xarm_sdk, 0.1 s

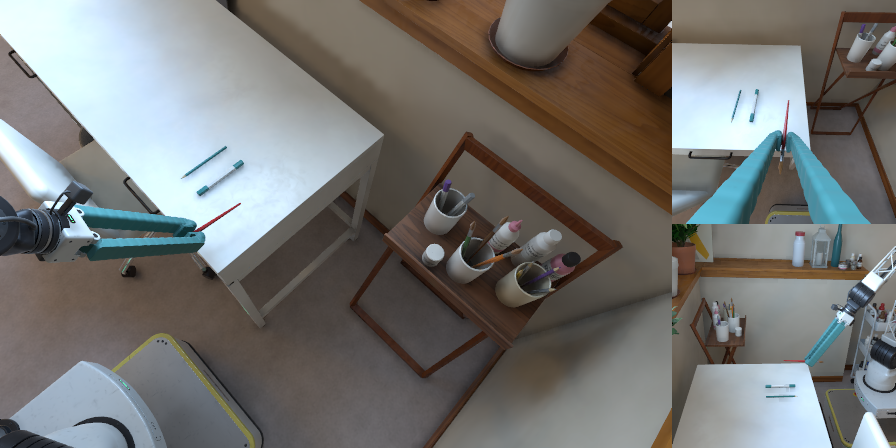R 567 164 79, 50 0 -87, -8 -100 -5, 10. Camera 536 -279 873, 33 27 -91, 70 -71 5
arm.set_servo_cartesian([566.5, 164.2, 79.4, -176.5, -29.9, -6.4])
arm.set_gripper_position(43)

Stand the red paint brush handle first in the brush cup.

arm.set_servo_cartesian([593.7, 128.4, 97.4, -172.1, -30.1, -19.5])
arm.set_gripper_position(0)
